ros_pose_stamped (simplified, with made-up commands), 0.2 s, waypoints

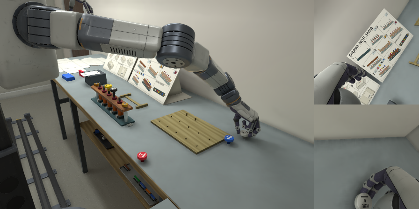R 603 -597 28, 0 0 -100, 33 -94 0, 26, tips 15 27 124, 24 68 126, 5 68 125, -10 40 62, -21 40 56. L 511 377 432, 0 0 -100, -77 64 0, 96, tips 15 12 123, 21 -106 124, 4 -106 125, -13 -107 122, -28 -104 102. Base. Camera -201 -862 509, 67 61 -42, 68 -74 -1
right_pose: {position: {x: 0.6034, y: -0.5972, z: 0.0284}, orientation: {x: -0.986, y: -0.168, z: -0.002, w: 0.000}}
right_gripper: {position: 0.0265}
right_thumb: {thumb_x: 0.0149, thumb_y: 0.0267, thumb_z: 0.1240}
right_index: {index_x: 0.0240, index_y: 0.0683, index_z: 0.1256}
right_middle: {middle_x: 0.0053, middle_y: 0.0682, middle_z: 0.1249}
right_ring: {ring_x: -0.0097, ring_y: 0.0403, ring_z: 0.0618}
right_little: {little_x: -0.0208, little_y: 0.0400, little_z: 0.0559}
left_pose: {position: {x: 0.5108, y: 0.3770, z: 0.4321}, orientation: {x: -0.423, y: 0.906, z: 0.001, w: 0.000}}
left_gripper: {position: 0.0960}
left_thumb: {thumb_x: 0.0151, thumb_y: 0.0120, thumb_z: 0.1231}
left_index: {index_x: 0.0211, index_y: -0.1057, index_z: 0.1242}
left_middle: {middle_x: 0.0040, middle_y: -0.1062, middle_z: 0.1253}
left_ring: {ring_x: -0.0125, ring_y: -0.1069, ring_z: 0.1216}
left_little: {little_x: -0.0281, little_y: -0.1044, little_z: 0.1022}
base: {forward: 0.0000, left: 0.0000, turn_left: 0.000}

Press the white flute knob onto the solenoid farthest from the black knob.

right_pose: {position: {x: 0.6035, y: -0.5973, z: 0.0285}, orientation: {x: -0.986, y: -0.168, z: -0.002, w: 0.000}}
right_gripper: {position: 0.0120}
right_thumb: {thumb_x: 0.0183, thumb_y: 0.0586, thumb_z: 0.1113}
right_index: {index_x: 0.0210, index_y: 0.0484, index_z: 0.1195}
right_middle: {middle_x: 0.0052, middle_y: 0.0515, middle_z: 0.1183}
right_ring: {ring_x: -0.0097, ring_y: 0.0402, ring_z: 0.0597}
right_little: {little_x: -0.0208, little_y: 0.0399, little_z: 0.0545}
